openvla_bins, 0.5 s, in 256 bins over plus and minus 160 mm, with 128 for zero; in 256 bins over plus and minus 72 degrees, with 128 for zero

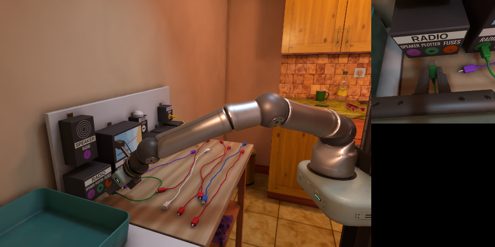R -244 220 798, -63 63 46, 41 -24 88, 14. Base. Camera 454, -1 -97 -26

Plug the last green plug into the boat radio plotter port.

114 125 134 128 128 128 0 128 128 128
